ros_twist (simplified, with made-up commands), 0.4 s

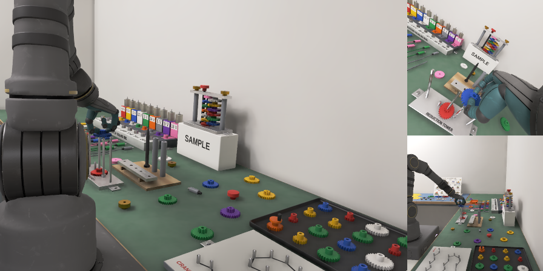R 292 373 126, 6 25 -97, 100 -4 5, 6, tips 16 25 90, 15 51 92, 6 37 56. Base. Camera -53 -466 333, 61 76 -22, 79 -61 7

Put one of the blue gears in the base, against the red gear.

twist: {linear: {x: 0.007, y: -0.002, z: -0.017}, angular: {x: 0.00, y: 0.00, z: 0.00}}
gripper: {position: 0.002}
thumb: {thumb_x: 0.000, thumb_y: 0.000, thumb_z: 0.000}
index: {index_x: 0.000, index_y: 0.000, index_z: 0.000}
middle: {middle_x: 0.000, middle_y: 0.000, middle_z: 0.000}
cmd_vel: {linear: {x: 0.000, y: 0.000}, angular: {z: 0.000}}
